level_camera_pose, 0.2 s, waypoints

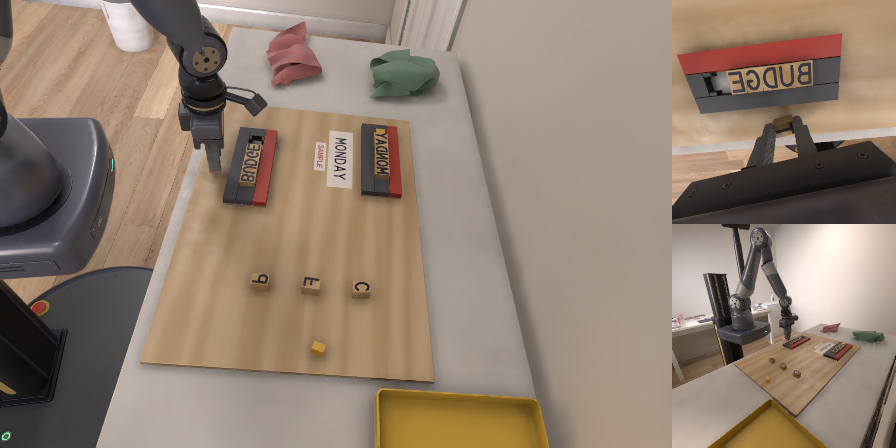R -161 598 595, 0 100 1, 15 1 -99, 27. Camera 647, 8 79 61, 99 -10 0
R460650399500600501515501401027

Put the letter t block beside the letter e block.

R461645400500600500523500403019
